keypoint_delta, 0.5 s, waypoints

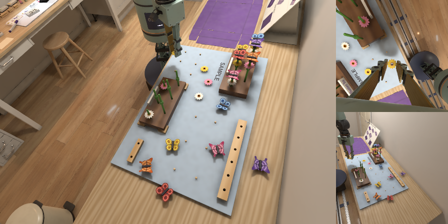R -57 595 739, 1 100 1, -52 0 86, 35. Base. Camera 1531, -13 83 54, 99 15 0

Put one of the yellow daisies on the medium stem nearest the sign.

R438426320473500494524500501 B500500500
